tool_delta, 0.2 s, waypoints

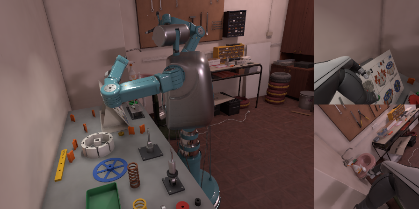R -63 58 1636, -89 36 28, 41 38 83, 96, tips 15 -12 123, 21 106 124, 4 106 125. L -309 321 1232, 6 79 60, 100 -2 -8, 26, tips 15 -18 125, 15 -75 125, 6 -43 74. Base. Camera 624, -3 38 93, 100 7 0

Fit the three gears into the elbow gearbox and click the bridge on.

R500500500500500500500 L463489457502499497501t500501500i500500500m500500499
